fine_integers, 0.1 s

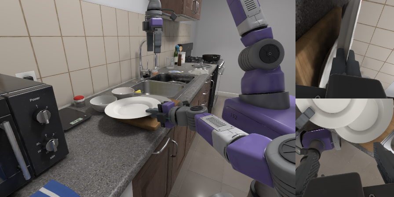R 382 -405 1258, 0 0 -100, 0 -100 0, 94. L 437 -285 1006, 50 -84 -22, 11 -19 97, 5. Camera 609 294 1310, -25 -89 -37, -96 28 -1
38195,-40462,125825,-31414,-8,7,9400,43720,-28488,100586,17488,4804,3871,512

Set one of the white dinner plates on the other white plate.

38121,-40412,125836,-31413,-6,-1,9400,40497,-31712,100963,17375,4364,3597,0
